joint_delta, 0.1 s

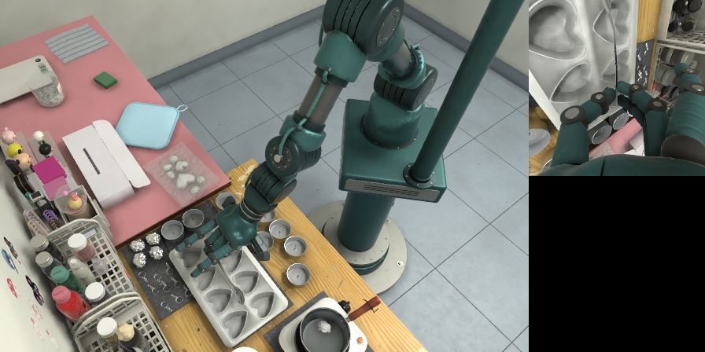R joints -56 37 115 11 -8 13, 435 510 59, 48 38 -79, 59 53 61, 0, tips 0 -10 143, 35 78 145, 12 6 146, -12 5 146, -35 86 142. Camera 253 925 960, 10 -59 -80, -99 -16 0

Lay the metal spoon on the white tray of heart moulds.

R501518503500477506500t500510495i500500500m500492496r500491496l500502499
